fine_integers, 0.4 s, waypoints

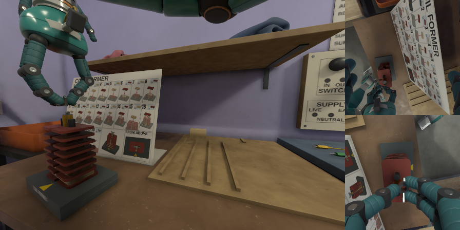R 420 193 194, -3 1 -100, -86 50 3, 5, tips 0 -13 145, 12 10 147, -12 9 147. L 563 291 400, 14 -5 -99, 75 -64 14, 126, tips 0 75 145, 12 -74 147, -12 -74 147. Base. Head -3 6. Camera 183 -5 182, 99 -6 -10, -6 -100 0
42033,19282,19369,15548,-27083,-358,508,0,-1266,14495,1152,1026,14652,-1151,877,14660,56261,29149,40012,27489,12780,1633,12610,0,7514,14544,1151,-7404,14656,-1152,-7404,14655,0,0,0,-596,983

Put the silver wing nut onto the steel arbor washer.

42796,21481,19181,15551,-27095,-358,0,0,-366,14095,1151,26,14252,-1152,61,14315,56286,29158,40003,27482,12776,1632,12610,0,7514,14544,1151,-7404,14656,-1152,-7404,14655,-1,6,3,-607,1001
